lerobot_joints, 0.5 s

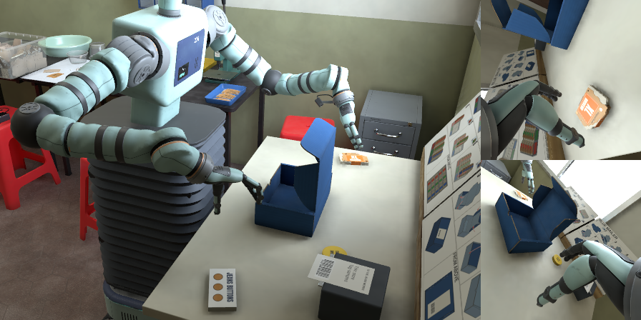R joints -21 76 22 114 112 -47 -17, 410 -425 912, 21 12 -97, 84 49 24, 78, tips 13 -6 105, 18 85 106, 3 85 105. L joints 44 27 -20 91 70 -80 -30, 602 126 854, 46 12 -88, -25 97 0, 80, tips 13 7 104, 18 -85 105, 3 -85 105. Torso joints 221. Base. Camera 685 -1211 1462, -29 84 -47, 94 33 2
{"right_j1.pos": -21.4, "right_j2.pos": 76.0, "right_j3.pos": 22.2, "right_j4.pos": 114.0, "right_j5.pos": 111.8, "right_j6.pos": -46.5, "right_j7.pos": -16.8, "right_grip.pos": 97, "right_thumb_x.pos": 13.2, "right_thumb_y.pos": -6.2, "right_thumb_z.pos": 104.6, "right_index_x.pos": 17.5, "right_index_y.pos": 84.5, "right_index_z.pos": 105.7, "right_middle_x.pos": 3.3, "right_middle_y.pos": 85.1, "right_middle_z.pos": 105.2, "left_j1.pos": 44.0, "left_j2.pos": 27.2, "left_j3.pos": -20.0, "left_j4.pos": 90.5, "left_j5.pos": 70.0, "left_j6.pos": -79.8, "left_j7.pos": -29.6, "left_grip.pos": 99, "left_thumb_x.pos": 12.6, "left_thumb_y.pos": 6.7, "left_thumb_z.pos": 104.3, "left_index_x.pos": 17.5, "left_index_y.pos": -85.5, "left_index_z.pos": 105.5, "left_middle_x.pos": 3.3, "left_middle_y.pos": -85.4, "left_middle_z.pos": 105.3, "t1.pos": 221.0, "forward.pos": 0.0, "left.pos": 0.0, "turn_left.pos": 0.0}

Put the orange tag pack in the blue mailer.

{"right_j1.pos": -21.3, "right_j2.pos": 76.0, "right_j3.pos": 22.2, "right_j4.pos": 114.0, "right_j5.pos": 111.8, "right_j6.pos": -46.5, "right_j7.pos": -16.9, "right_grip.pos": 97, "right_thumb_x.pos": 13.1, "right_thumb_y.pos": -6.3, "right_thumb_z.pos": 104.8, "right_index_x.pos": 17.6, "right_index_y.pos": 84.5, "right_index_z.pos": 105.7, "right_middle_x.pos": 3.3, "right_middle_y.pos": 84.9, "right_middle_z.pos": 105.2, "left_j1.pos": 43.0, "left_j2.pos": 26.9, "left_j3.pos": -20.2, "left_j4.pos": 90.0, "left_j5.pos": 69.1, "left_j6.pos": -78.2, "left_j7.pos": -30.8, "left_grip.pos": 99, "left_thumb_x.pos": 12.6, "left_thumb_y.pos": 6.7, "left_thumb_z.pos": 104.3, "left_index_x.pos": 17.6, "left_index_y.pos": -85.5, "left_index_z.pos": 105.7, "left_middle_x.pos": 3.3, "left_middle_y.pos": -85.2, "left_middle_z.pos": 105.3, "t1.pos": 221.0, "forward.pos": 0.2, "left.pos": 0.3, "turn_left.pos": 0.0}
